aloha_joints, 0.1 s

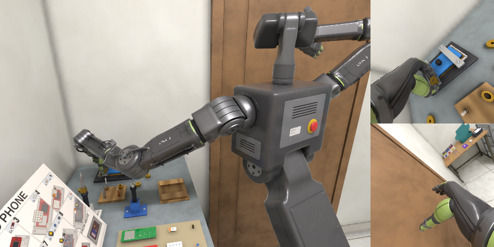R joints 34 144 30 141 -81 115 15, 215 -383 586, 82 -55 -14, -57 -80 -20, 96, tips 15 -12 123, 21 106 124, 4 106 125, -13 107 122, -28 104 102. L joints 38 52 -13 54 77 -72 -54, 531 520 59, 0 2 -100, -87 50 1, 18, tips 16 -30 124, 24 -63 125, 6 -63 125, -10 -42 57, -22 -41 52. Torso joints 433. Base. Camera -447 625 578, 83 -46 -32, -49 -87 -2
[0.666, 0.903, -0.235, 0.940, 1.338, -1.248, -0.945, 0.19, 0.016, -0.030, 0.124, 0.024, -0.063, 0.125, 0.006, -0.063, 0.125, -0.010, -0.042, 0.057, -0.022, -0.041, 0.052, 0.592, 2.515, 0.528, 2.456, -1.415, 2.007, 0.261, 1.00, 0.015, -0.012, 0.123, 0.021, 0.106, 0.124, 0.004, 0.106, 0.125, -0.013, 0.107, 0.122, -0.028, 0.104, 0.102, 0.433, 0.000, 0.000, 0.000]

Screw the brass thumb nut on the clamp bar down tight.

[0.719, 0.887, -0.249, 0.866, 1.359, -1.299, -1.067, 0.04, 0.015, -0.035, 0.123, 0.023, -0.061, 0.124, 0.006, -0.061, 0.124, -0.010, -0.041, 0.057, -0.022, -0.042, 0.051, 0.593, 2.516, 0.529, 2.456, -1.414, 2.007, 0.261, 1.00, 0.015, -0.012, 0.123, 0.021, 0.106, 0.124, 0.004, 0.106, 0.125, -0.013, 0.107, 0.122, -0.028, 0.104, 0.102, 0.433, 0.000, 0.000, 0.000]
